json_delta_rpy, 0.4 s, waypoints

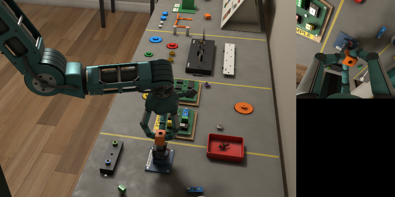R 459 189 103, 1 -8 -100, 5 -100 8, 18, tips 0 -9 145, 19 11 151, -19 11 150. Base. Camera 616 -597 839, -19 77 -61, 97 24 0

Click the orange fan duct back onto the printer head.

{"arm": {"position": {"x": 0.3, "y": 0.1, "z": -9.6}, "rotation": {"roll": 0.4, "pitch": -0.1, "yaw": -0.6}, "grip": 0.15, "thumb": {"thumb_x": 0.0, "thumb_y": 16.0, "thumb_z": -10.0}, "index": {"index_x": -43.0, "index_y": -21.0, "index_z": -38.0}, "middle": {"middle_x": 43.0, "middle_y": -21.0, "middle_z": -37.0}}}
